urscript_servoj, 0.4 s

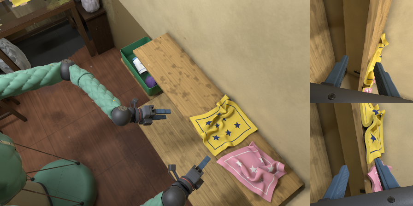R joints 22 27 15 109 46 -65 -104, 855 -507 1124, 93 22 -31, 30 7 95, 50. L joints 62 11 -70 102 5 -69 -29, 845 -236 1121, 87 -37 -33, 31 -13 94, 49. Torso joints 743. Base. Camera 595 -554 2079, 23 37 -90, 83 -55 -2
servoj([0.3826, 0.4692, 0.2594, 1.9055, 0.7984, -1.1398, -1.8225]) # right
rq_move(139) # right
servoj([1.0884, 0.1958, -1.2140, 1.7815, 0.0855, -1.1991, -0.5140]) # left
rq_move(141) # left
set_torso([0.743])
set_base([0.000, 0.000, 0.0000])

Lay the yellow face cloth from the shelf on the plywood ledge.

servoj([0.3827, 0.4690, 0.2589, 1.9065, 0.7979, -1.1403, -1.8221]) # right
servoj([1.1023, 0.1189, -1.2223, 1.6848, 0.0724, -1.1390, -0.5225]) # left
set_base([0.000, 0.000, 0.0002])
